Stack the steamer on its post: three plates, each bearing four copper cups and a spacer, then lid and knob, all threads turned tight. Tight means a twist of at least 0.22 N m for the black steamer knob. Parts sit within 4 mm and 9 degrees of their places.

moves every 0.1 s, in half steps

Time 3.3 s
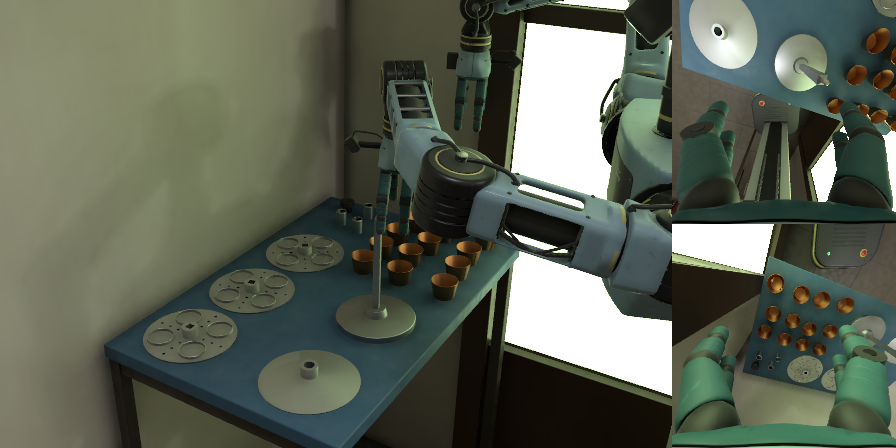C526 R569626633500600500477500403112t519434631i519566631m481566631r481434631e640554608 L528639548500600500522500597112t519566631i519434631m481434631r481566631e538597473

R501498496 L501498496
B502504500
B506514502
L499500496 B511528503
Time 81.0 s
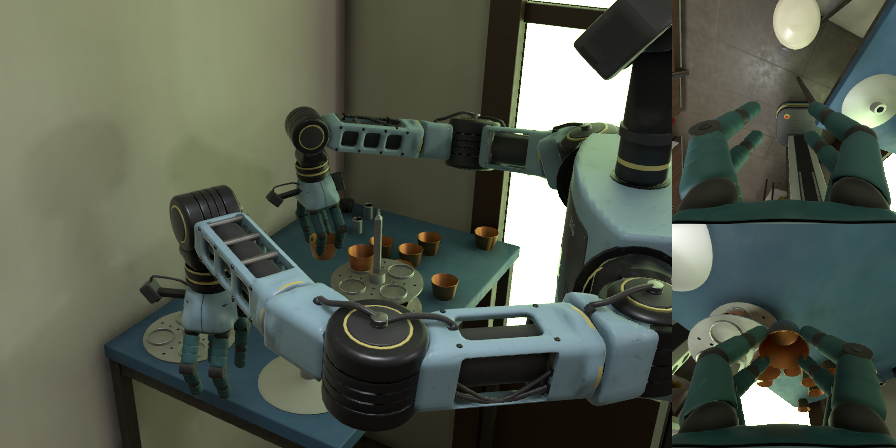C526 R496666570513599507457499590032t519476631i519524630m481524630r481476630e563623583 L464653456500600500519500598049t519533631i519468631m481468631r481532631e512605396

R574500393498484499500t500505499i500492498m500492498r500509498e530494519
R585510421498486499500t500506499i500490498m500490498r500511498e539502522
R571520446t500507498i500489497m500489497r500512497
R545532470
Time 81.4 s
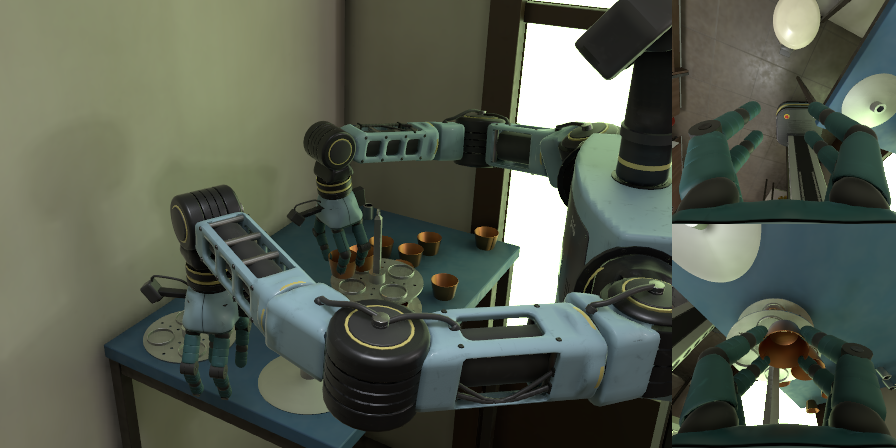C526 R506667556511599508450498587032t519476631i519524630m481524630r481476631e568622586 L464653456500600500519500598049t519533631i519468631m481468631r481532631e512605396

R522540484
R510532495
R505518497t499504499i500493498m500493498r500507498
hold
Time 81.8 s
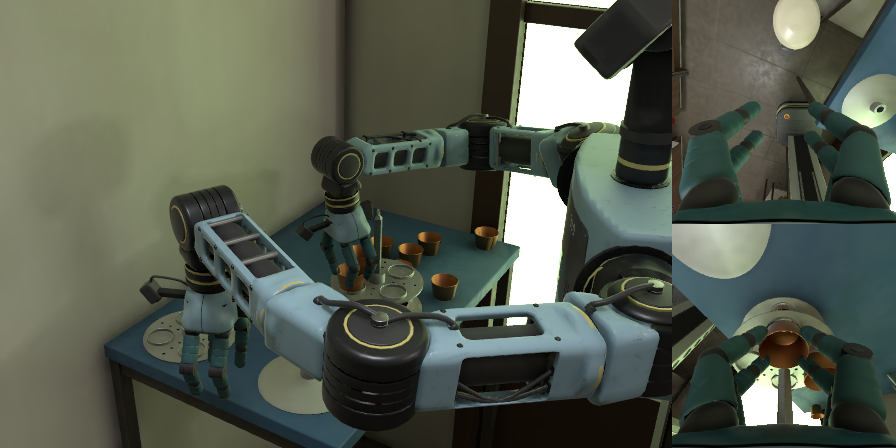C526 R508673555512599507450500586032t519476630i519524630m481524630r481476631e569624587 L464653456500600500519500598049t519533631i519468631m481468631r481532631e512605396

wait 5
R502500501
hold
hold
hold
Rt500503500i500495499m500494499r500505499
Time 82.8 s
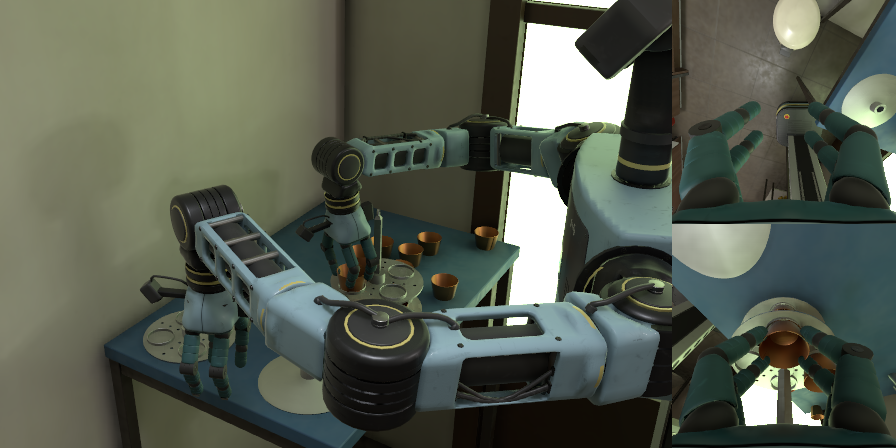C526 R509673555512599507450500586032t519476630i519524630m481524630r481476631e570624587 L464653456500600500519500598049t519533631i519468631m481468631r481532631e512605396

R502500499t500501500i500498500m500498500r500502500
Rt500499500i500501500m500501500r500499500
R502498499t500497500i500503500m500503500r500497500
R502486499t500495500i500505500m500505500r500495500
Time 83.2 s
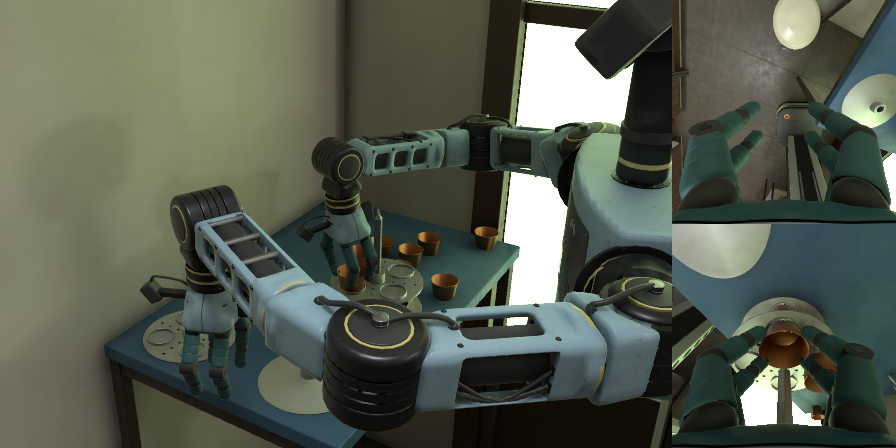C526 R509673555512599507450500586036t519474631i519526631m481526631r481474631e570624587 L464653456500600500519500598049t519533631i519468631m481468631r481532631e512605396

R499470502t500493500i500507500m500507500r500493500
R487452515t500495500i500505500m500505500
R471446533
R453458565
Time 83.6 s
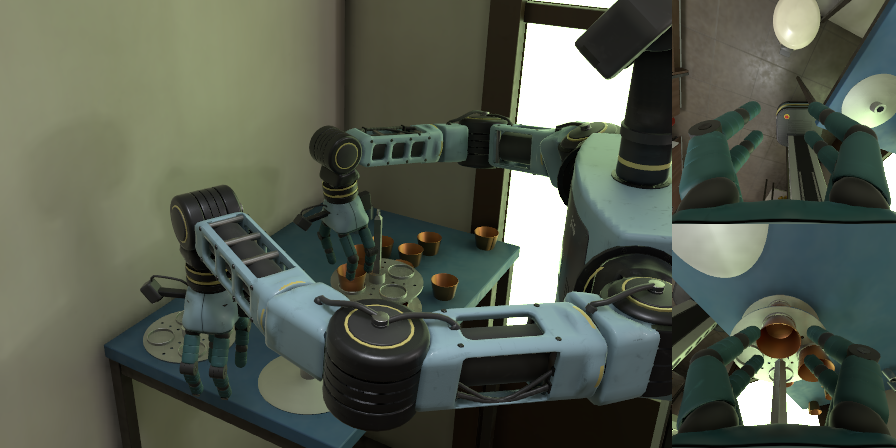C526 R507667557512599507450500586048t519468631i519532631m481532631r481468631e569623587 L464653456500600500519500598049t519533631i519468631m481468631r481532631e512605396

R447474591500498500500
R479488611
R523496618
R566498618
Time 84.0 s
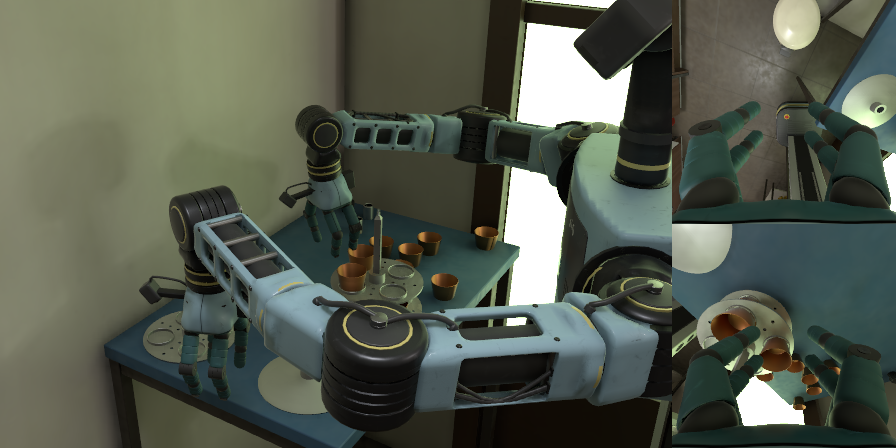C526 R502664572512599506449501586048t519468631i519532631m481532631r481467631e569620587 L464653456500600500519500598049t519533631i519468631m481468631r481532631e512605396

R591498613
R601498608
R603502607
R602512604
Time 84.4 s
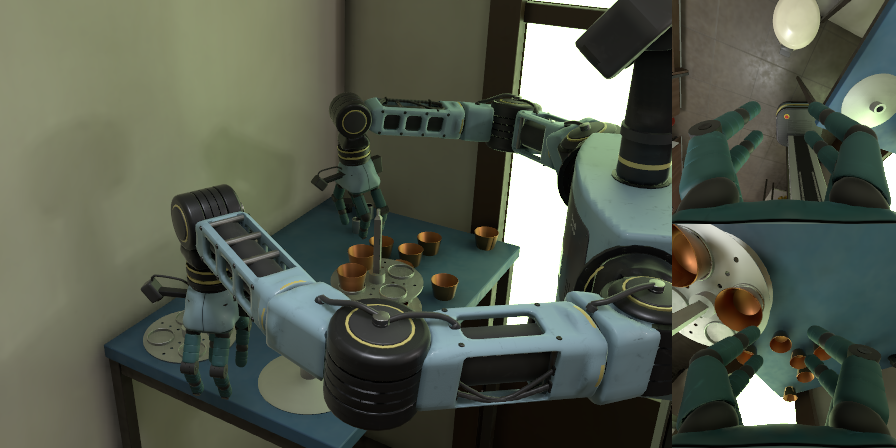C526 R516665590511599507449500586048t519468631i519532631m481532631r481467631e586617594 L464653456500600500519500598049t519533631i519468631m481468631r481532631e512605396

R603522602
R599538599
R596552596
R593564593
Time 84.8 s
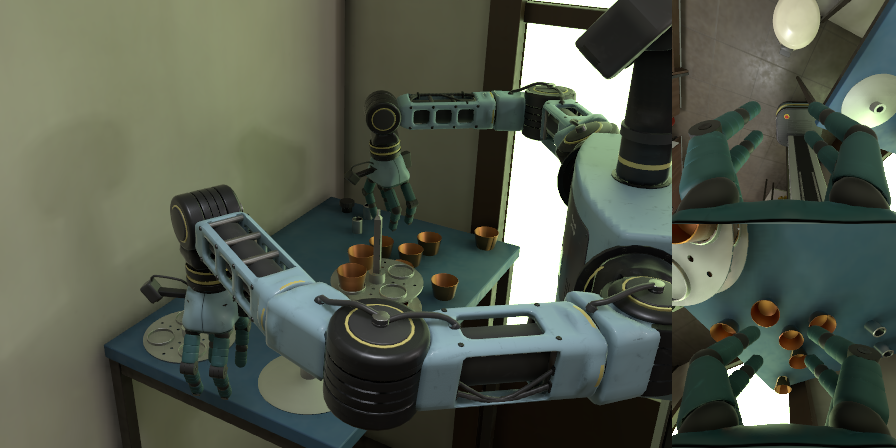C526 R531670606512599507449500586048t519468631i519532631m481532631r481467631e601612596 L464653456500600500519500598049t519533631i519468631m481468631r481532631e512605396

R590570590
R588574587
R587572585
R577562576
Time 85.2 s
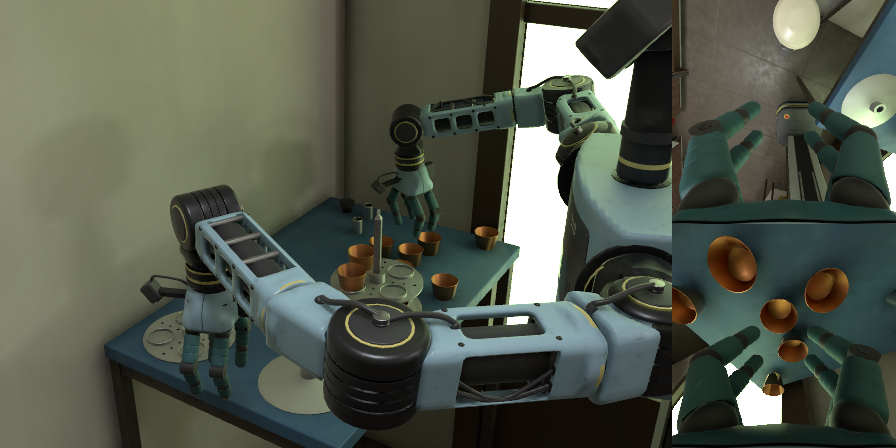C526 R544682621512599506449501586048t519468631i519532631m481532631r481467631e609608596 L464653456500600500519500598049t519533631i519468631m481468631r481532631e512605396

R563550561
R540532539
hold
hold
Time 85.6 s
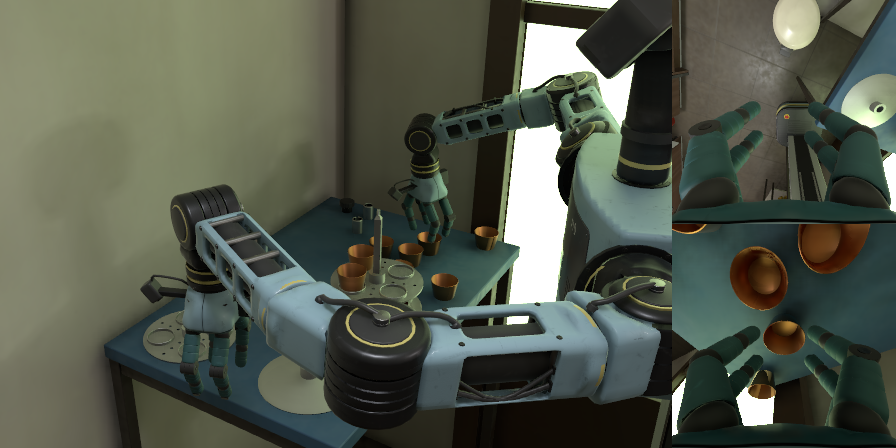C526 R552689629512599506449500586048t519468631i519532631m481532631r481467631e611607595 L464653456500600500519500598049t519533631i519468631m481468631r481532631e512605396

R504500499
hold
hold
R501510498
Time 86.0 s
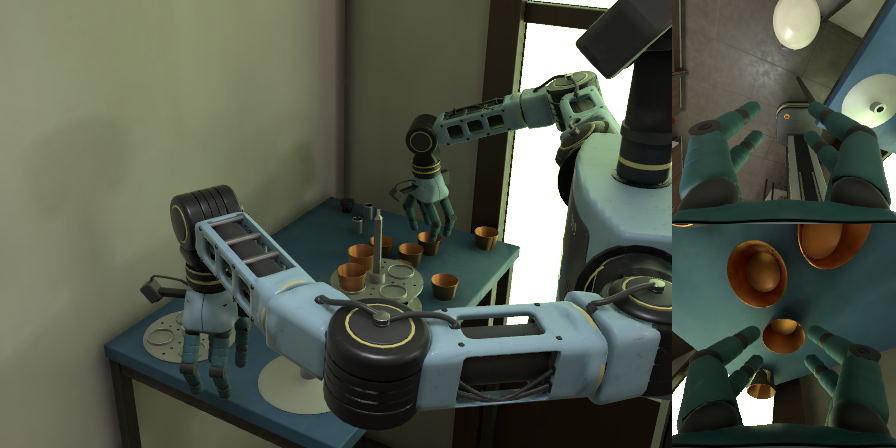C526 R552689629512599507449500586048t519468631i519532631m481532631r481467631e611607595 L464653456500600500519500598049t519533631i519468631m481468631r481532631e512605396

R501524498
R501534496
R501534496
R501526496
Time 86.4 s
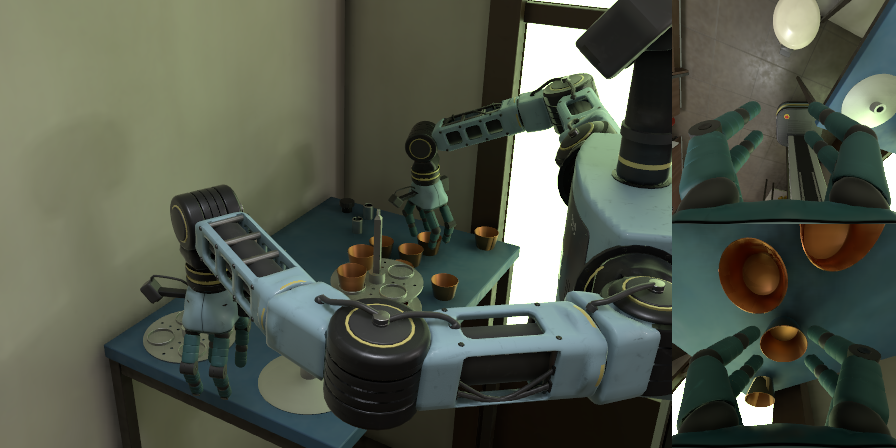C526 R552693629512599507449500586048t519468631i519532631m481532631r481467631e610608596 L464653456500600500519500598049t519533631i519468631m481468631r481532631e512605396

hold
hold
hold
hold
R502496499t500506500i500494500m500494500r500506500
